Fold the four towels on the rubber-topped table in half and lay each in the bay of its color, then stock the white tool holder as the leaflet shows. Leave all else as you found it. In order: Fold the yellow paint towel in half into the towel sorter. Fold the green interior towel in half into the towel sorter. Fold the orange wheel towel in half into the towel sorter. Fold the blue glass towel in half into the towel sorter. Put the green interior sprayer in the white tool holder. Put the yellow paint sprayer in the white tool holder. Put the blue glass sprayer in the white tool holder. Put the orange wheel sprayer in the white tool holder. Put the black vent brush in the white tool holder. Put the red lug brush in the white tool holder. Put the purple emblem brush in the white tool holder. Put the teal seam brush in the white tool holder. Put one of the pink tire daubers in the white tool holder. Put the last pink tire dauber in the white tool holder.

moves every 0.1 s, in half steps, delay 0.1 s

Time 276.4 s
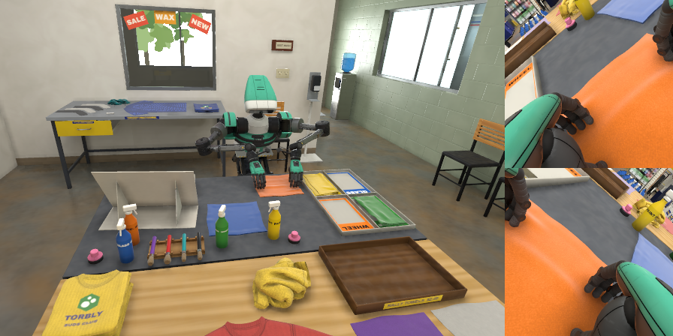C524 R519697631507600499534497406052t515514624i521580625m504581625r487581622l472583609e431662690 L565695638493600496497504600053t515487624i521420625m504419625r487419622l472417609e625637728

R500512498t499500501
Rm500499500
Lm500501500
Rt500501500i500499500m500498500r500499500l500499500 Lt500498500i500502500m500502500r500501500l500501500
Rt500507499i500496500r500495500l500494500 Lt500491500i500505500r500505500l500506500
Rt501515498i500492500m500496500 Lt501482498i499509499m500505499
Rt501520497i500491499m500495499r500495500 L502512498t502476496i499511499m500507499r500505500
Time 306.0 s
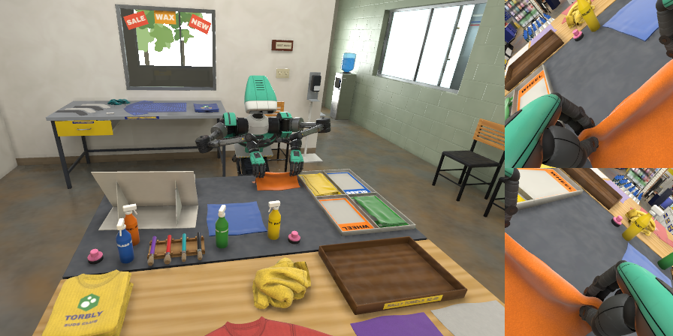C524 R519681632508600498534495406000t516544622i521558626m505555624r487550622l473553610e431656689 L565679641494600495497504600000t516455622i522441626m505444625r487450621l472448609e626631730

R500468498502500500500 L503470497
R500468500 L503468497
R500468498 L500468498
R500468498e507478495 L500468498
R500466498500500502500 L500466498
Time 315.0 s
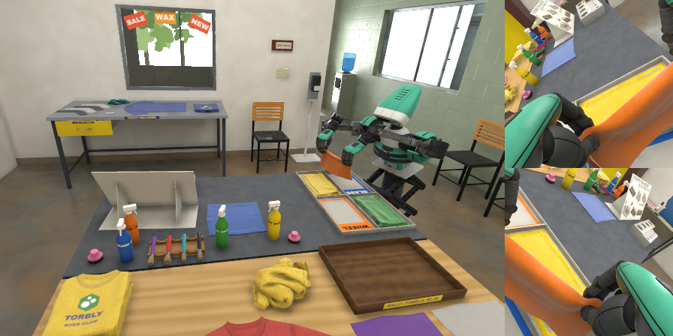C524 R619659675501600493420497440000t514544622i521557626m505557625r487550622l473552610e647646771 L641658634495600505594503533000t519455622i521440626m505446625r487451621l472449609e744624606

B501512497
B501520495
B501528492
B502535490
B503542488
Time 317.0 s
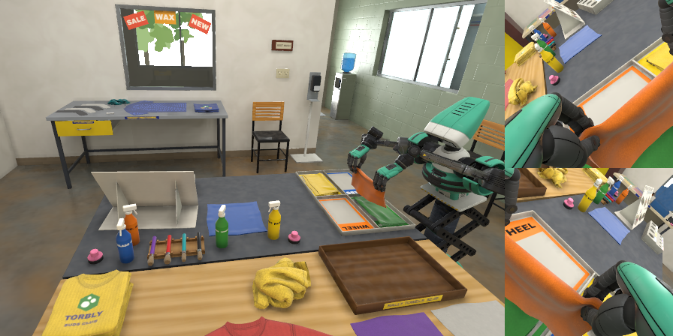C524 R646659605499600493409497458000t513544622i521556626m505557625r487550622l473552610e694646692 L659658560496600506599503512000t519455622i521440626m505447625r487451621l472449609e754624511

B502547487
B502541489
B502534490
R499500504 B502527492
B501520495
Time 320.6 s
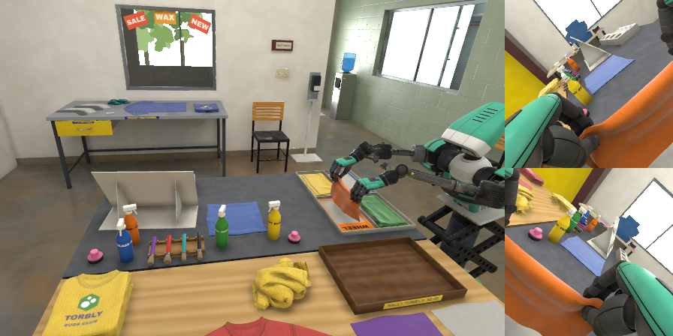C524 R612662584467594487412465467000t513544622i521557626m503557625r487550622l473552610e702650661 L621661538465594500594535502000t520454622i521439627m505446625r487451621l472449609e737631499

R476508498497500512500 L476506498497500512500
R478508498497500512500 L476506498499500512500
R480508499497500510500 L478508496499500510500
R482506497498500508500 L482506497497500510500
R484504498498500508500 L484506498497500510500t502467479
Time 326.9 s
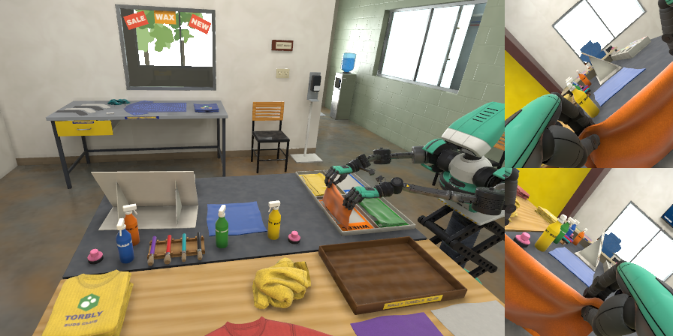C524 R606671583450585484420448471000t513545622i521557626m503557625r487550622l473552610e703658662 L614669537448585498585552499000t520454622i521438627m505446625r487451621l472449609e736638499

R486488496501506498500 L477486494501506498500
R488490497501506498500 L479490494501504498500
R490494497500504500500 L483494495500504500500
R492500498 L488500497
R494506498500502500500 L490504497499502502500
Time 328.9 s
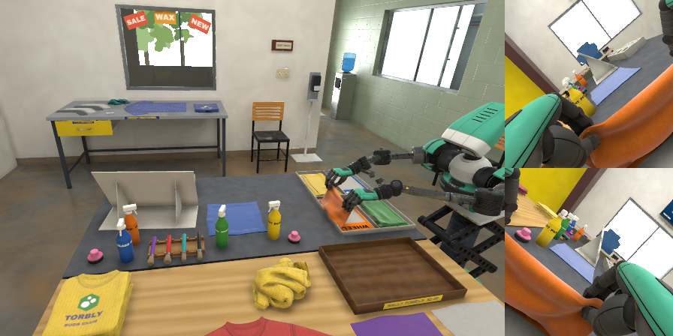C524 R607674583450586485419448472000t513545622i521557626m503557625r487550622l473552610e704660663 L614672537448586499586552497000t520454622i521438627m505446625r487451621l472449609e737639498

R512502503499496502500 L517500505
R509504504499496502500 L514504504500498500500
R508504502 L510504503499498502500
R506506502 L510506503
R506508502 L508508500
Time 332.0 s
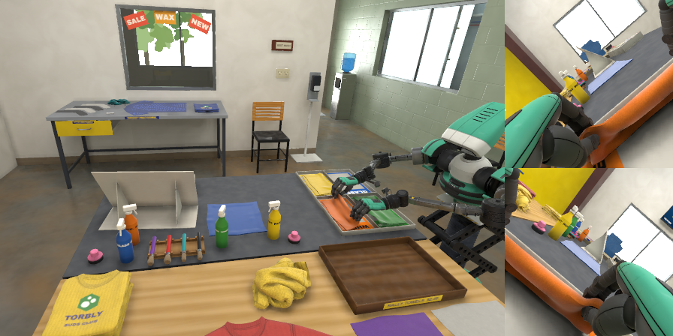C524 R619689586448584483422446469000t513545622i521557626m503557625r487550622l473552610e709668673 L627687540446584497584554500000t520454622i521438627m505446625r487451621l472449609e742647491

R509508504 L510508503
R507504504 L509508504
R508504502 L507506504
R508506502 L506506502
R508506502 L508506500
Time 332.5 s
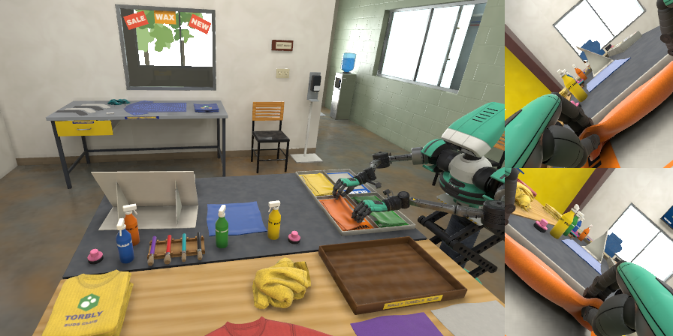C524 R621691587448584483422446469000t513545622i521557626m503557625r487550622l473552610e710669675 L629689541446584497584554500000t520454622i521438627m505446625r487451621l472449609e743648490

R506506502 L508506500
R506504502 L506504502
L504504501
hold
hold
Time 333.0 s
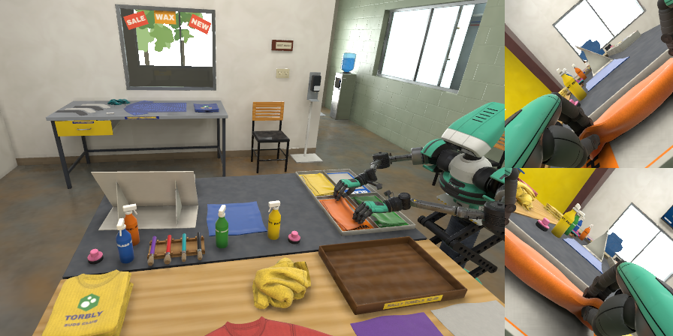C524 R622692587448584483422446469000t513545622i521557626m503557625r487550622l473552610e711670676 L631690541446584497584554500000t520454622i521438627m505446625r487451621l472449609e744649489

hold
Rt507532481i499476489m502488494l500501500 Lt501470482i499528488m499510495r500499500l500499500
R502498501t505518492i499485494m501492497r500503500l500504500 Lt498484492i499519493m499505497r500496500l500496500
Rt503497500i500498498m501500499r500508500l498509500 L502498501t496505501i500507498m500497500r500491500l500493500
R504498501t502490502i501502499m500502499r500509500l500507500 L504498501t496512502i501502498m501494500r500491500l500491500
R506498502t503488502i500503499m500503499r500507500l500506500 L506496502t495513502m500493500r500493500
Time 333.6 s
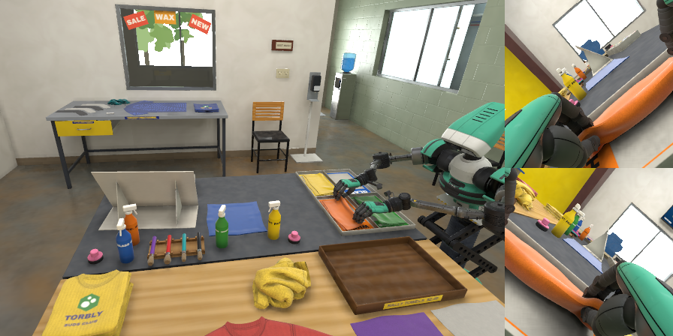C524 R622692587448584483422446469001t513542622i521558626m504559626r487556622l472558610e711670676 L631691541446584497584554500000t519457622i521439627m504445625r487444621l472443609e744649489

R508498502t502488502i500504500m500504500r500505500l501505500 L506496502501500498500t495513502i500499499m500493501r500495500l500494500
R508496502501500498500i500505500m500505501r500505500l500506500 L506496502t498508501i500496500m500495500r500495500l500495500
R508496500t500497500r500504500l500505500 L508498502t500504500i500496500r500496500l500495500
R506496500t499497500i500505500m500504500r500505500l500505500 L508496502t501503500i500495500m500496500r500495500l500495500
R508496502 L508496502t501502500
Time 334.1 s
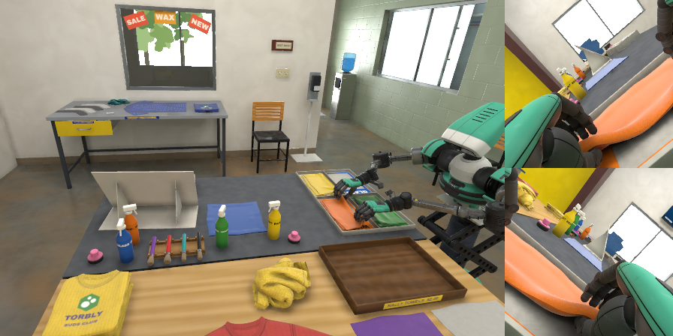C524 R624691587449584483421446469020t516529624i521564625m504564626r487564622l472566610e711670677 L633690541447585497585553500020t514472624i521437625m504436625r487436621l472434609e744649488

R508496502t500496500i500505500m500505500r500505500l500505500 L508496502501500498500t500504500i500495500m500495500r500495500l500495500e502490499
R508496502501500498500t500497500 L508496502t500503500
R508494502t500497500i500503500m500503500r500503500l500503500 L508492502t500503500i500496500m500497500r500497500l500497500
R510492501 L508492500501500498500
R510490503501500498500t500498500i500502500m500502500r500502500l500502500 L508488502t500502500m500498500r500498500l500498500
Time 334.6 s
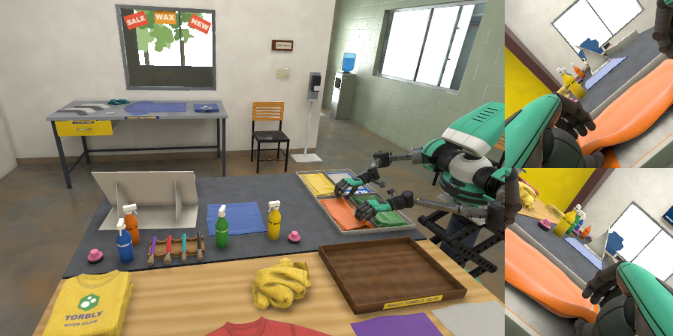C524 R626690588450585484421447469031t515524624i521570625m504570625r487570622l472572610e712669678 L635689542448585497585552500031t515476624i521430625m504430625r487430621l472428609e745647487

R510488503501500496500 L510488503501500498500
R510484503501500496500t500497500i500502500m500502500r500502500l500502500 L510486503501500496500t500502500i500498500m500498500r500498500l500498500
R510482503502500494500t500498500 L510482503502500494500l500498500
R508480502502500492500t500497500i500502500m500502500r500502500l500503500 L508478502502500492500t500503500i500497500m500498500r500498500l500497500
R508476500502500492500m500502500 L508476502502500492500m500498500r500498500
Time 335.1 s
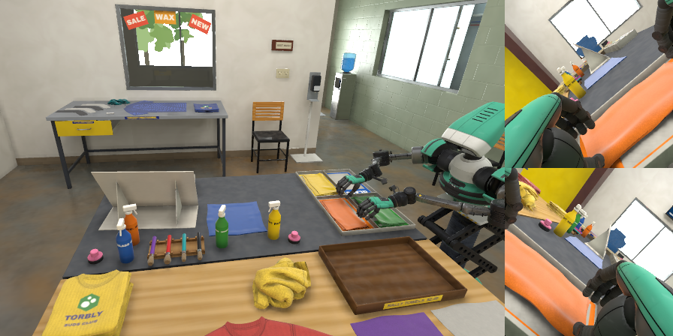C524 R629687588453587484419451469036t515521624i521572625m504572625r487573622l472575610e712667679 L637685542451587498587549501036t515478624i521428625m504428625r487427621l472425609e746645486

R508474500503500490500t500497500i500503500m500503500r500503500l500503500 L508476500501500490500t501503500i500498500m500497500r500497500l500498500
R510474503503500488500i500502500 L510474501501500488500
R512472503503500488500i500502500m500502500 L510472503503500488500t500502500i500498500m500498500r500498500l500498500e499470504
R514472502504500486500 L512470503504500486500
R514470502504500486500t500499500i500501500m500501500r500501500l500501500e491472496 L514470504504500485500m500499500r500499500
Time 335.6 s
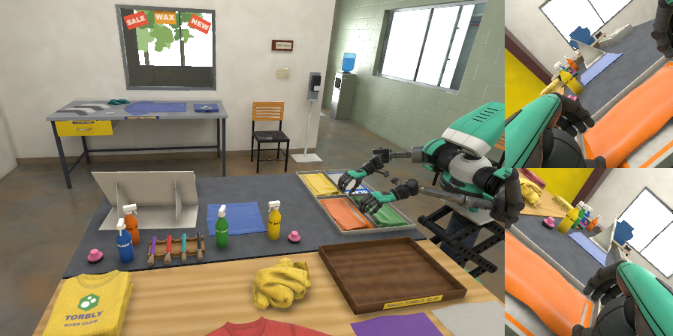C524 R632680589462591486414460468042t515518624i521576625m504576625r487576622l472578610e710663678 L640679543460592499592540502043t515482624i521425625m504424625r487424621l472422610e747639486

R514468504504500485500 L514466504504500485500t500501500i500499500
R515464504505500481500t500498500i500501500m500501500r500502500l500502500 L516464502505500483500t500502500i500499500m500499500r500499500l500499500
R518464503505500481500 L518464503503500480500
R518464503505500481500t501498500i500502500m500502500 L517464505503500480500i500498500m500499500r500498500l500498500
R518464503503500480500 L515464504505500481500m500499500
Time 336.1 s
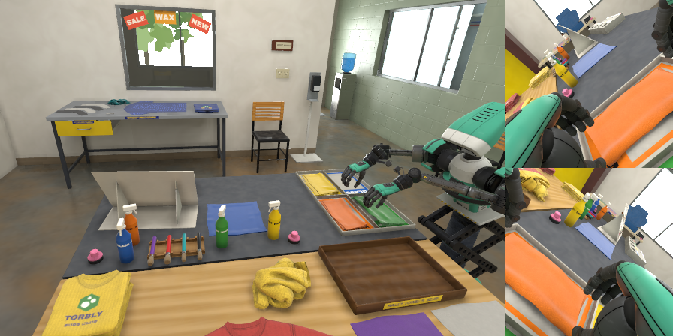C524 R636672589477597489409475467045t514516624i521577625m504577625r487578622l472580610e708656676 L645670543476597502597524503046t515484624i521423625m504423625r487423621l472421610e747632487

R516466502505500481500r500501500l501502500 L516466502505500481500t500501500m500498500
R516470502505500481500t500499500 L516468502505500483500r500499500
R514472502504500485500t500498500i500501500m500501500r500502500 L514472502502500484500t500502500i500499500r500499500l501499500e497480510
R512476503504500486500 L512476503502500486500e495478513
R510482503503500490500i500502500m500502500r500502500l500501500 L510482503503500488500t500502500i500498500m500499500r500498500l500498500
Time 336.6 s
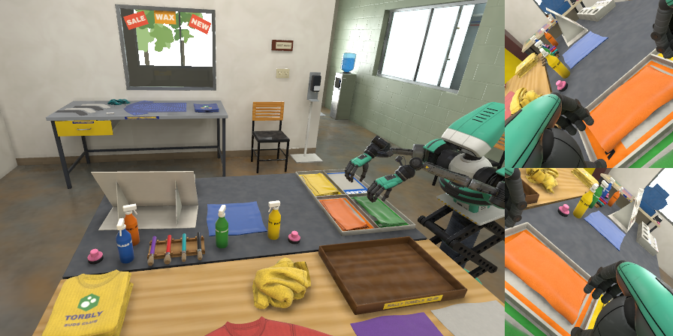C524 R641663590494600492406492466049t515514624i521579625m504579626r487580622l473582610e705651671 L650662544492600505600508503049t515485624i521421625m504421625r487421621l472419610e746628490

R506488502502500492500t500499500 L506486502502500492500
R504494499 L504494499r500499500
hold
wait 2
B500499500
B500494502
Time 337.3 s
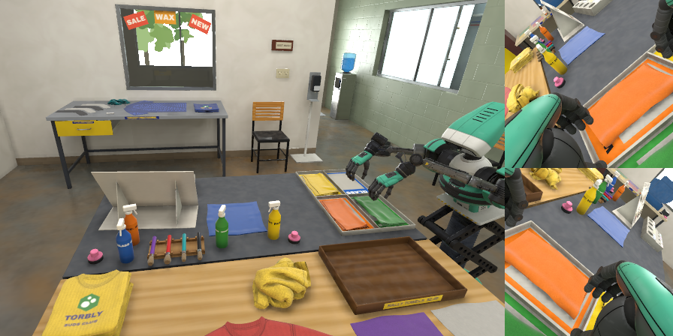C524 R642661590499600493406497466052t515513624i521580625m504581626r487581622l473583610e704648670 L651660544496600506600503503052t515487624i521420625m504420625r487419621l472417610e745626491

B499488504
B498481506
R500498506 L500498506 B498475508
B498468511
B497463513
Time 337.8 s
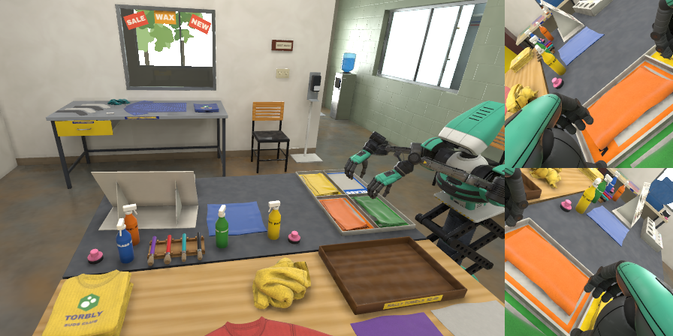C524 R642661595499600494407497465052t515513624i521580625m504581626r487581622l473583610e702648676 L651660549496600506600503505052t515487624i521420625m504420625r487419621l472417610e746626498

B497457514
B497452515
B497448518
B496444519
B496440520
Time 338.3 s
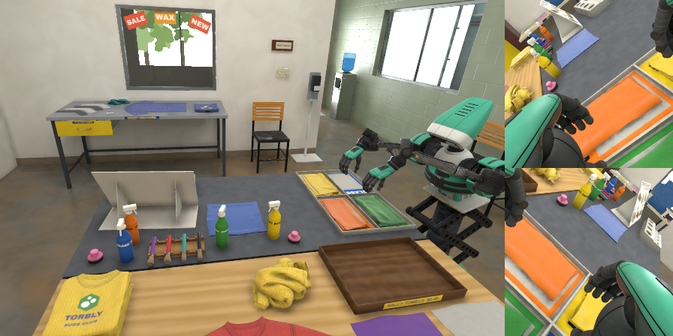C524 R638661609499600493409497459052t515513624i521580625m504581626r487581622l473583610e694648693 L650660564496600506599503511052t515487624i521420625m504420625r487419621l472417610e748626518

B496438521
B496436521
B496434522
B496433523
B496433522
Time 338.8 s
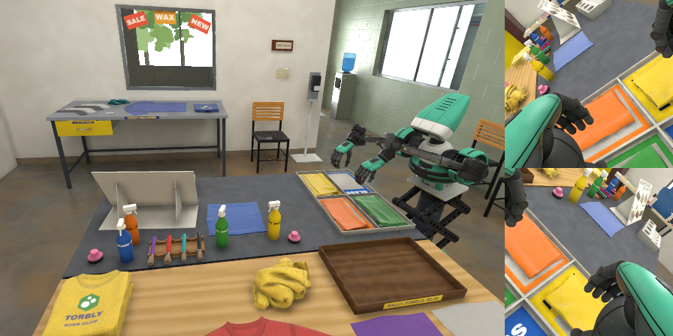C524 R632661629500600493412497452052t515513624i521580625m504581626r487581622l473583610e681648718 L647660585495600505598503518052t515487624i521420625m504420625r487419621l472417610e749626547

B496433522
B496434522
B496436521
B496439520
B497442520
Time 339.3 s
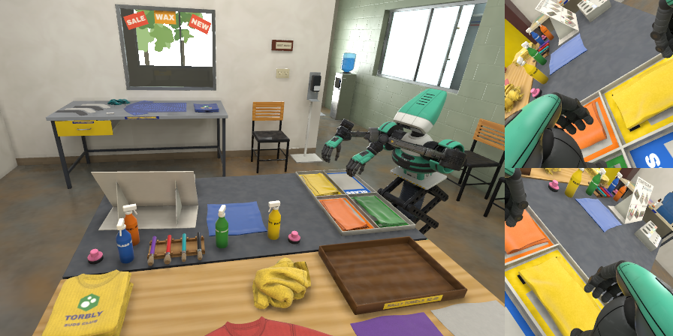C524 R623661650500600493416497445052t515513624i521580625m504581626r487581622l473583610e665648742 L642660608495600505596503526052t515487624i521420625m504420625r487419621l472417610e747626578

B497446518
B497450516
B497454515
B497459514
B497465512
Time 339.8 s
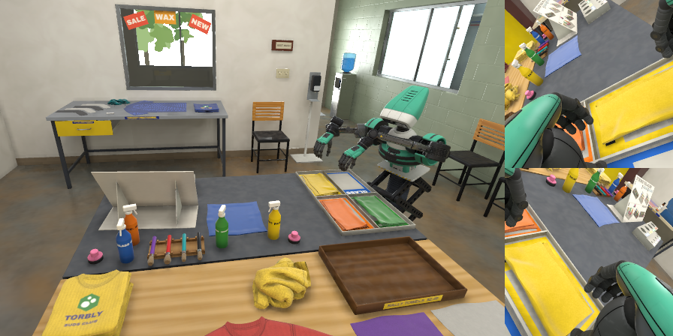C524 R615661666501600493420497440052t515513624i521580625m504581626r487581622l473583610e651648760 L637660625495600505594503533052t515487624i521420625m504420625r487419621l472417610e743626602

B498472510
B498478507
B499484505
B499490503
B500495502
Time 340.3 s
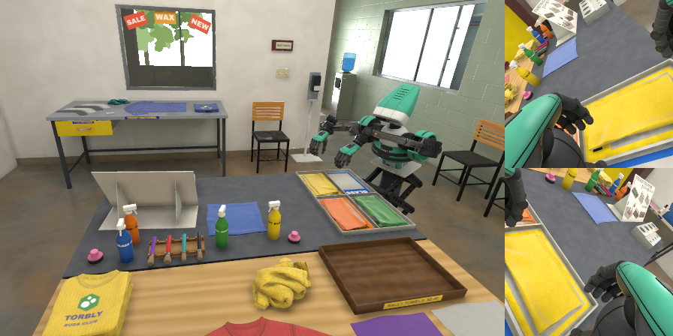C524 R611661674501600493422497437052t515513624i521580625m504581626r487581622l473583610e643648769 L634660634495600504593503536052t515487624i521420625m504420625r487419621l472417610e741626614

B501495505
B502489511
B503480517
B504473524
B506466530
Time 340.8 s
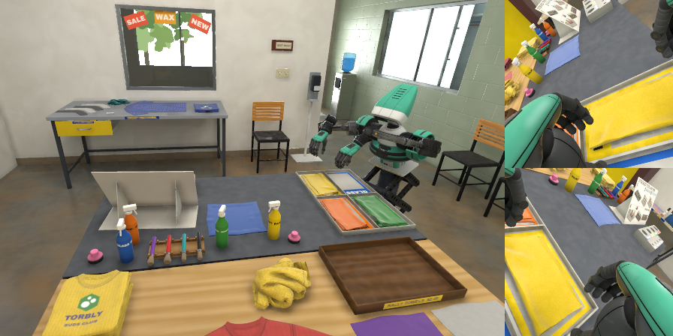C524 R610661673501600494425497434052t515513624i521580625m504581626r487581622l473583610e639648770 L634660633494600505592503539052t515487624i521420625m504420625r487419621l472417610e741626618

B507459536
B509453542
B510448548
B511443552
B512439555
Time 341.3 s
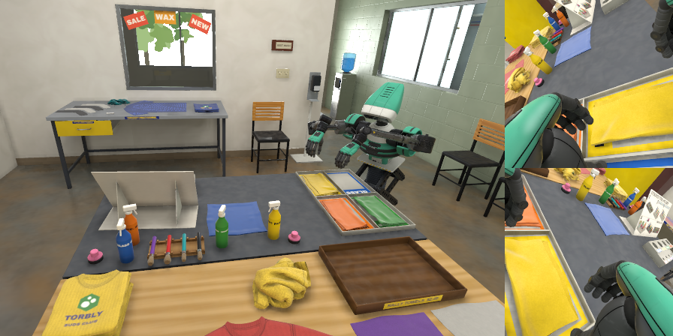C524 R604661669502600494435497424052t515513624i521580625m504581626r487581622l473583610e619648768 L634660633494600504585503552052t515487624i521420625m504420625r487419621l472417610e742626633

B513435558
B514432561
B514431563
B514430563
B514430563
